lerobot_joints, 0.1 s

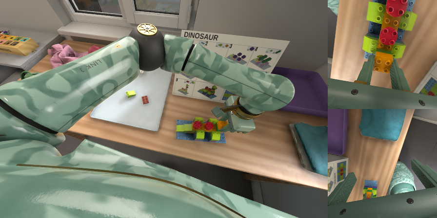R joints 164 77 -125 96 -137 150 -166, 417 -488 356, 0 0 -100, -85 -53 0, 110. L joints 101 -15 -99 80 119 -97 48, 395 -155 100, 0 0 -100, 97 22 0, 31. Torso joints 231. Base. Camera 175 20 507, 46 15 -87, 31 -95 0
{"right_j1.pos": 164.2, "right_j2.pos": 77.0, "right_j3.pos": -125.5, "right_j4.pos": 95.8, "right_j5.pos": -136.6, "right_j6.pos": 149.6, "right_j7.pos": -166.0, "right_grip.pos": 100, "left_j1.pos": 100.6, "left_j2.pos": -15.3, "left_j3.pos": -99.2, "left_j4.pos": 79.9, "left_j5.pos": 119.0, "left_j6.pos": -97.1, "left_j7.pos": 47.8, "left_grip.pos": 28, "t1.pos": 231.2, "forward.pos": 0.0, "left.pos": 0.0, "turn_left.pos": 0.0}

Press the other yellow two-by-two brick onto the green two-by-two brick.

{"right_j1.pos": 164.3, "right_j2.pos": 77.0, "right_j3.pos": -125.5, "right_j4.pos": 95.8, "right_j5.pos": -136.7, "right_j6.pos": 149.7, "right_j7.pos": -166.0, "right_grip.pos": 100, "left_j1.pos": 100.5, "left_j2.pos": -15.3, "left_j3.pos": -99.3, "left_j4.pos": 79.9, "left_j5.pos": 118.9, "left_j6.pos": -97.0, "left_j7.pos": 47.8, "left_grip.pos": 41, "t1.pos": 231.4, "forward.pos": 0.1, "left.pos": -0.2, "turn_left.pos": 0.0}
